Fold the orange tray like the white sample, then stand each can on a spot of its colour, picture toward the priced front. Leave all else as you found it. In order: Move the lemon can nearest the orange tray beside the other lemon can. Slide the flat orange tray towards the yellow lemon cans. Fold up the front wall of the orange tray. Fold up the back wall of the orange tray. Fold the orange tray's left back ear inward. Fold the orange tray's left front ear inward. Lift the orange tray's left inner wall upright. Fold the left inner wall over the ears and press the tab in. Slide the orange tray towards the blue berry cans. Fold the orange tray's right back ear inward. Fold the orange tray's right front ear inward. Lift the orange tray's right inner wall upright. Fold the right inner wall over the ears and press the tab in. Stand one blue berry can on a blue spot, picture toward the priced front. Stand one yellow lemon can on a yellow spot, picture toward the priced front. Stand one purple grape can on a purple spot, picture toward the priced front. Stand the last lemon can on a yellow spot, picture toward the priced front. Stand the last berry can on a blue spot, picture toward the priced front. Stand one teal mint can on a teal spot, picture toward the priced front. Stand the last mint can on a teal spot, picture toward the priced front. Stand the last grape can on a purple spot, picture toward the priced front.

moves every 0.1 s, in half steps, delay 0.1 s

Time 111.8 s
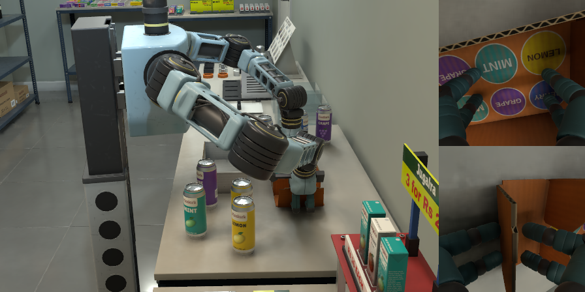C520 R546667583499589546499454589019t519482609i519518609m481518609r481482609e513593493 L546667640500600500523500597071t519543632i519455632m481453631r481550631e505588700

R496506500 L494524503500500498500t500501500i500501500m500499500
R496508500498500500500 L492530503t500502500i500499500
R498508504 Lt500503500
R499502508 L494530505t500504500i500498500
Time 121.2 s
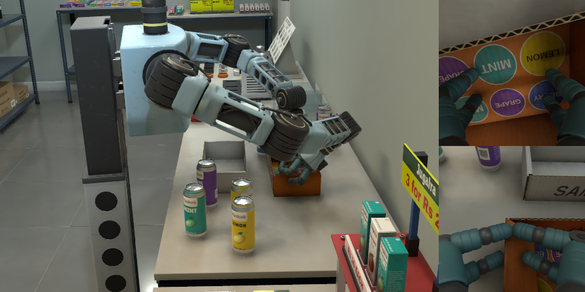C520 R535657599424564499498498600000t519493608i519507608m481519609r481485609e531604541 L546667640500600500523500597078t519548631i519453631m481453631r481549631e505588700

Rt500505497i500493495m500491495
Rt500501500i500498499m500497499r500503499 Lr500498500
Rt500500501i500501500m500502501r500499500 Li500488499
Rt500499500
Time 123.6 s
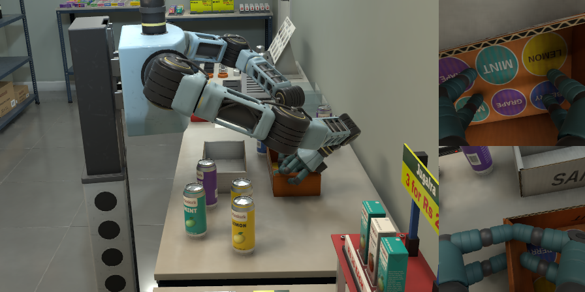C520 R534658599424564499510513599000t519495605i519506606m481515606r481491605e532601543 L545667639502600500523500597082t518549631i519451631m481454631r481549631e504588700

R504524496498502502500 Lt501498501m500494500
R504516496 Lr500500499
R504510496 Lr500502500
R504506496 Lt501497501m500493500r500502500
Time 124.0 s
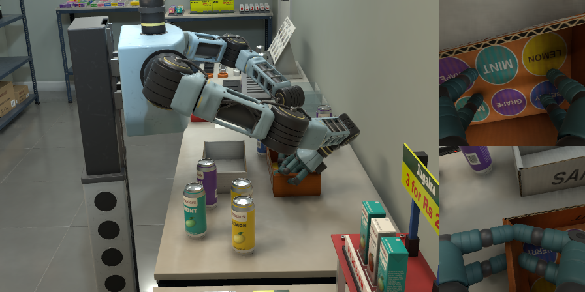C520 R534659599424565499511514598000t519496604i519506606m481514606r481491604e532601543 L545667639502600500523500597081t518549631i519452631m481454632r481546631e505589700

R504506496500500502500
hold
R504510496 Lm500493500
R504516496 Li500506501
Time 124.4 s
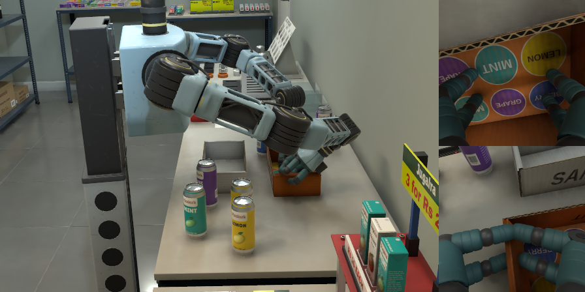C520 R535658599424564499511514598000t519496605i519506606m481514606r481491605e532601542 L545667640501600500523500597080t518548631i519452631m481453631r481548631e505588700

R502522496 Lt501498500m500493499
R502526496 Lm500492499
R504530496
R504530496 Lm500499500
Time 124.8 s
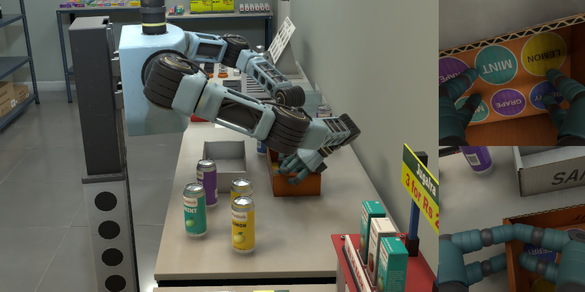C520 R534658599423564499511514598000t519496604i519506606m481514606r481491605e532601542 L545667640501600500523500597080t518549631i519452631m481449631r481548631e505588700

Lt501496501i500505501m500504500
Lm500505500
Li500504501m500504500
Rt500502501m500497498r500505498
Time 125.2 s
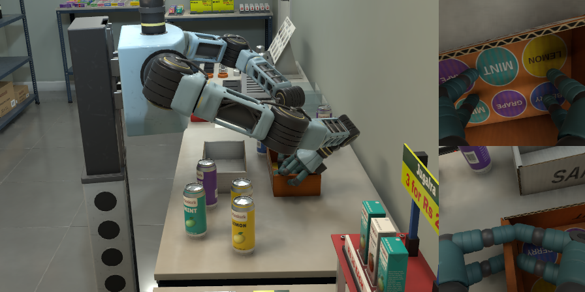C520 R534659599424565499511514598000t519497603i519507606m481511605r481490604e532602543 L545667639501600500523500597080t519549631i519453631m481449631r481549631e505589699

Lr500498500
Lm500502501
Lt501496501i500504502m500503501
hold
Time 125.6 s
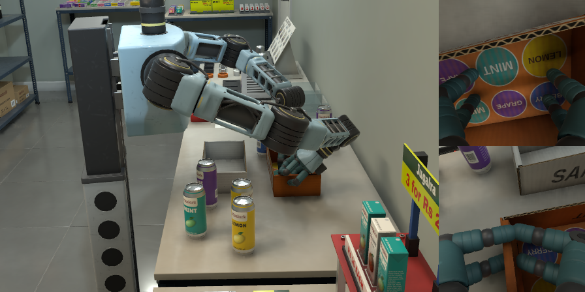C520 R534660599424565499511515598000t519497604i519507606m481511605r481490604e532602543 L545667639500600500523500597080t519549631i519453630m481450631r481549631e505589699

hold
Lt500496501m500504501
hold
Lt500495501i500503502
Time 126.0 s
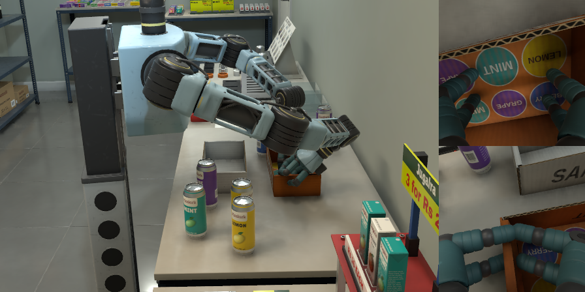C520 R534660599424565499512515598000t519497604i519507606m481511605r481490604e532602543 L545667640500600500523500597080t519549631i519453631m481450631r481548631e505589700

Lm500505500
R504516496t500500502i500494496m500498499r500503499 L500518504
R504510496t500491504i500503500m500504502r500497502 L500502502m500505500
R504500496t500483505i500513502m500510503r500490504e504492496 L500468502
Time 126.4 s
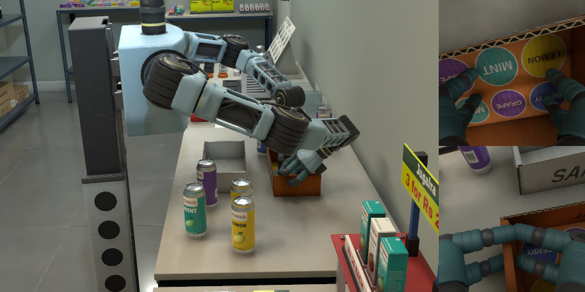C520 R534660599424565499511515598000t519497604i519507606m481511605r481489604e532602543 L545667640500600500523500597080t519548631i519452631m481453631r481547631e505589700

R504488494i500516503m500511504r500488504e507484493 L498428502i500504501m500501500
R502466494507494493500t500485505r500489503e514464479 L500388506t500499500i500502500m500498500r500501500
R502440498514488479500t500485504i500507501r500493502e517450465 L495368516t500502500i500499499m500497500
R506426504518482457500t500492501r500498500 L493368540t500503499i500497499
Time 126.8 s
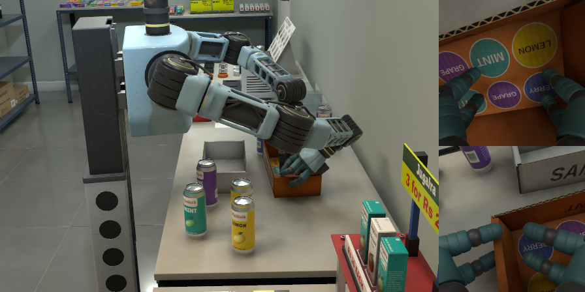C520 R536659599424565499511515598023t519481608i519520609m481521609r481478609e533600541 L546659641500600500523500597073t519544632i519455633m481455631r481547631e504585702

R515430509515480435500t500499500r500501500 L493378566t500503499
R523436508515480419500 L493388588t500502499
R528438506511482411500t500502500 L494394598i500499499
R527422492511486417500 L494396602
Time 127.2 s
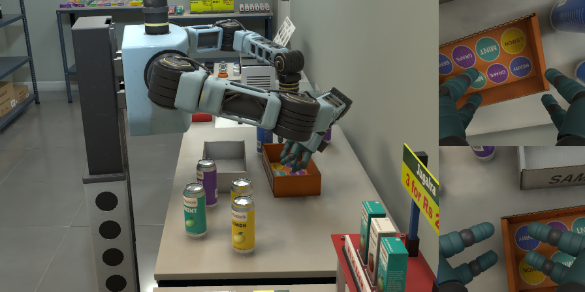C520 R538648600446584498504505600031t519476609i519523609m481523609r481476609e535589533 L545640648501600500523500597079t519547631i519452632m481453631r481548631e498576709

R524400474508492430500 L494396602
R519386461504496446500e489376441 L495414582e460480527
R518386453502498458500e478334452 L496444552e470480518
R516396455501500466500e467326465
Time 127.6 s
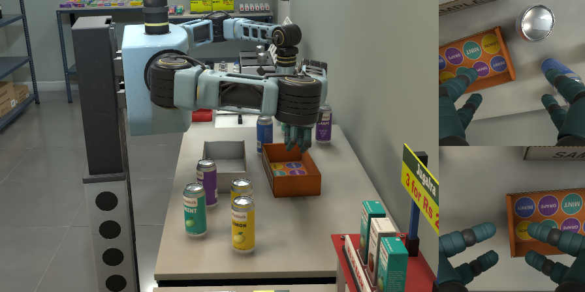C520 R544635598484599500499500600030t519477609i519523609m481523609r481477609e535576523 L544624664501600500523500597080t519548631i519452631m481452631r481548631e488571717

R511426465500502478500e468372477
R504458478499502488500e477428488
hold
L500500500
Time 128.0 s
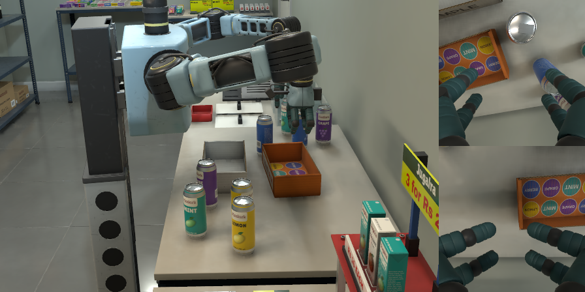C520 R546621592499600501499499600030t519477609i519523609m481523609r481477609e531554518 L544621667500600500523500597080t519548631i519452631m481452631r481548631e487569718

hold
hold
hold
hold
R498500498
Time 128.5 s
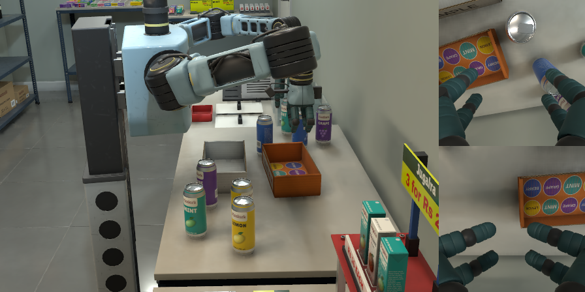C520 R546621592500600500499500600030t519477609i519523609m481523609r481477609e530553518 L544621667500600500523500597080t519548631i519452631m481452631r481548631e487570718

R496500496
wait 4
Lt500501500i500499500m500498500r500501500
Lt500506501i500495501m500494501r500506501
Lt500511501i500488501m500488500r500512501
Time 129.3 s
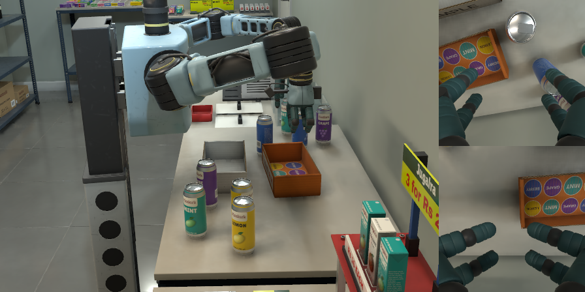C520 R546621591500600500499500600030t519477609i519523609m481523609r481477609e530553518 L544621667500600500523500597080t519548631i519452631m481452631r481548631e487570718

Lt500512501i500485500m500485500r500515500
Lt500512499i500487499m500487499r500513499
hold
hold
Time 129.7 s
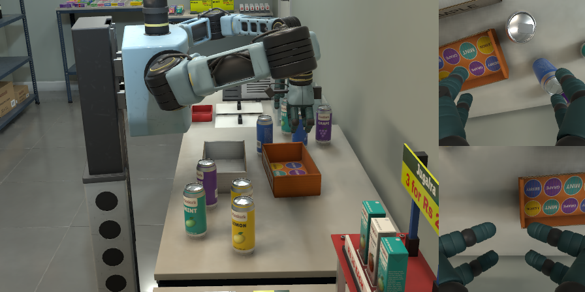C520 R546621591500600500499500600030t519477609i519523609m481523609r481477609e530553518 L544621667500600500523500597108t519562632i519437631m481437632r481563631e487570718

Li500499500m500499500r500501500
hold
Rt500498502i500502502m500502502r500499502
Rt500489512i500511512m500511512r500490512
Rt500476520i500526521m500527521r500474521
Rt500464518i500534519m500535519r500465519
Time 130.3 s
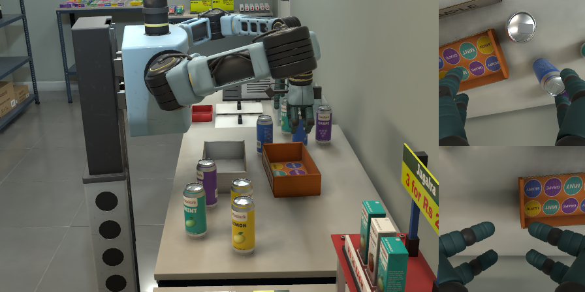C520 R546621591500600500499500600037t519473614i519526613m481526613r481474613e530553518 L544621667500600500523500597112t519566631i519434631m481434631r481566631e487570718

Rt500470509i500531510m500531510r500469510
Ri500517503m500517503r500483503
Rt500494500i500510500m500510500r500490500
Rt500498500
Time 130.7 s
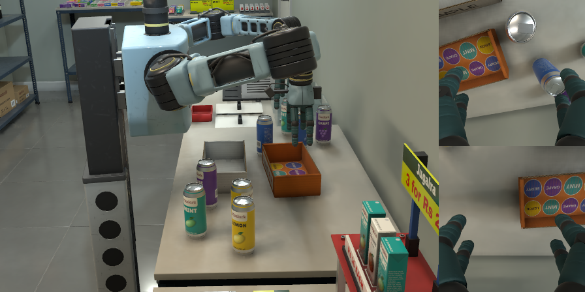C520 R546621591500600500499500600109t519436631i519561631m481561631r481439631e530553518 L544621667500600500523500597112t519566631i519434631m481434631r481566631e487570718

hold
B499502497
B496510489
B491522478
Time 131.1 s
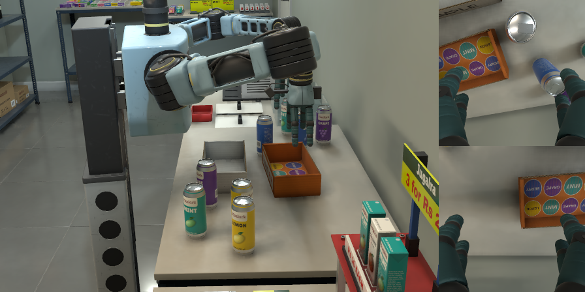C520 R546621591500600500499500600112t519434631i519566631m481566631r481434631e530553518 L544621667500600500523500597112t519566631i519434631m481434631r481566631e487570718

B487534466
B483544455
B481553446
B479559440
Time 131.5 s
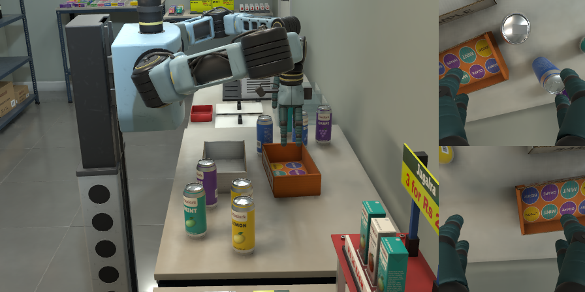C520 R538621593500600500508500600112t519434631i519566631m481566631r481434631e516553522 L544621669500600500531500595112t519566631i519434631m481434631r481566631e491570725

B478563436
B477564435
B478564435
B479561439
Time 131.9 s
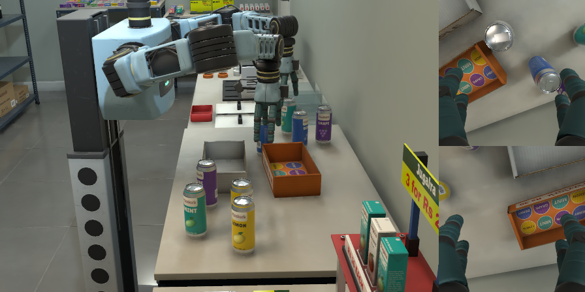C520 R524621601500600500526500597112t519434631i519566631m481566631r481434631e489553534 L543621674500600500548500588112t519566631i519434631m481434631r481566631e501570739

B480555444
B483546452
B486537462
R499500494 B490526473
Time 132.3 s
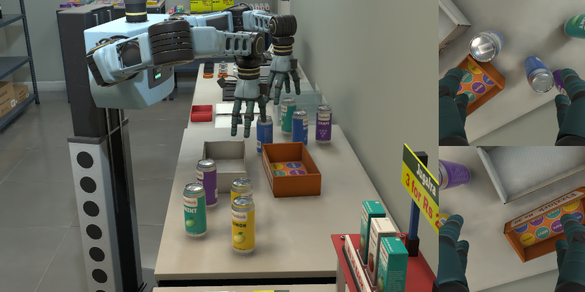C520 R513621610500600500541500591112t519434631i519566631m481566631r481434631e468553549 L543621680500600500561500579112t519566631i519434631m481434631r481566631e512570749

B494514485
hold
hold
hold
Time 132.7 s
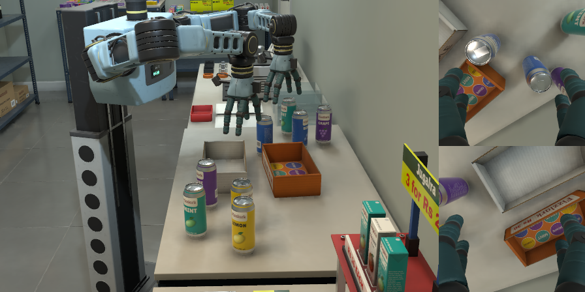C520 R509621613500600500546500589112t519434631i519566631m481566631r481434631e461553555 L543621681500600500566500576112t519566631i519434631m481434631r481566631e516570752

hold
hold
L511504509500540500500t500494500i500507500m500506500r500494500
L527510514500580500500t500487500i500513500m500512500r500488500
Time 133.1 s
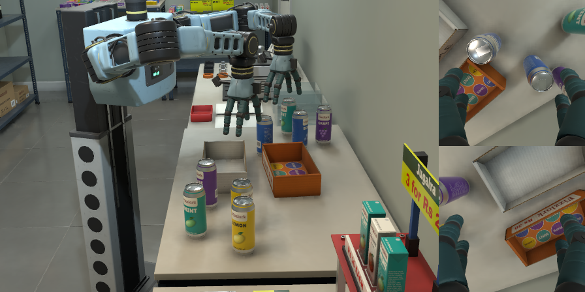C520 R509621613500600500546500589112t519434631i519566631m481566631r481434631e461553555 L543621680500600500565500576112t519566631i519434631m481434631r481566631e516570752

L539516519500614500500t500487500i500512500m500512500r500488500
L544518522500628500500t500488500i500511500m500511500r500489500
L546518524500634498500t500488500i500512500m500511500r500489500
L546518524500636498500t500487500i500512500m500511500r500489500
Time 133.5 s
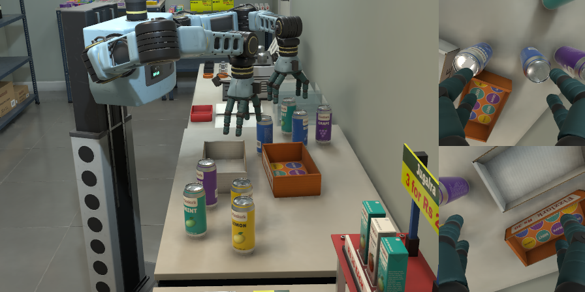C520 R510621613500600500545500589112t519434631i519566631m481566631r481434631e461553555 L548623683500600500593500537088t519551631i519447631m481446631r481554631e516571752

L544518524500636498500t500488500i500511500m500511500r500489500e502506496
L542518524500628498500t500490500i500511500m500511500r500489500e502504496
L531512517500594498500t500495500i500510500m500511500r500489500e502500496
L517506509500556498500t500497500i500505500m500504500r500496500
